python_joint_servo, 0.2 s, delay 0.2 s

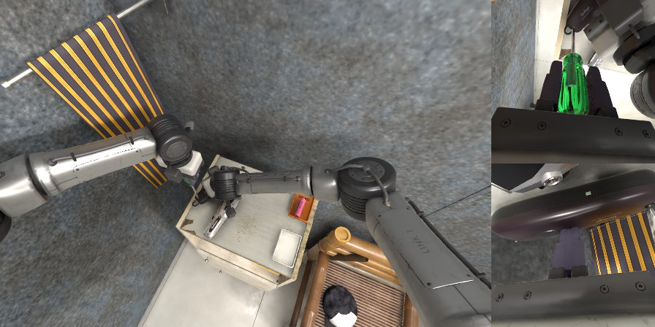R joints 65 12 -103 77 34 -48 67, 588 30 53, 53 24 -82, -41 91 0, 0. L joints 84 26 -102 91 85 -76 -142, 542 92 192, -1 0 -100, -48 -88 1, 28. Torso joints 533. Base. Head -10 60. Camera 226 -12 766, 49 -9 -87, -17 -98 0
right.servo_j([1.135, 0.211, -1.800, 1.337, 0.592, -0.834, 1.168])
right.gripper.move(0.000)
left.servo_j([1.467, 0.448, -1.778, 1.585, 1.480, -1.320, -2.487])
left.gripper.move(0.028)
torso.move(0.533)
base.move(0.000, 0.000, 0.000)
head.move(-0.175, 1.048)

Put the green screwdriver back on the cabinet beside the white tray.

right.servo_j([1.148, 0.218, -1.788, 1.362, 0.603, -0.870, 1.176])
right.gripper.move(0.040)
left.servo_j([1.482, 0.454, -1.752, 1.599, 1.490, -1.350, -2.238])
left.gripper.move(0.000)
